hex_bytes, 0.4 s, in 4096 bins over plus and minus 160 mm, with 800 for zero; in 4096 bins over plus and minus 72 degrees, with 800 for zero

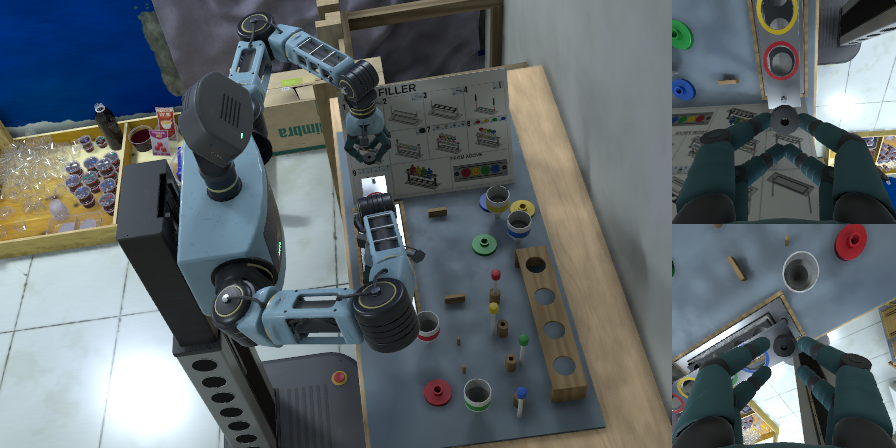R -87 1410 943, 0 100 0, -43 0 -91, 27, tips 18 -22 131, 19 22 131, -19 22 131, -19 -22 131. L -111 1371 1271, 0 100 -1, -100 0 0, 22, tips 18 20 131, 19 -19 130, -19 -6 127, -19 6 127. Base. Camera 1601, -11 79 61, 99 14 0

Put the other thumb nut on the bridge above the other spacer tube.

800800800800800800C1480080080080080080080080080080080080080A7E9A28800800800F018008008008008008008007F380C80080F804800800800
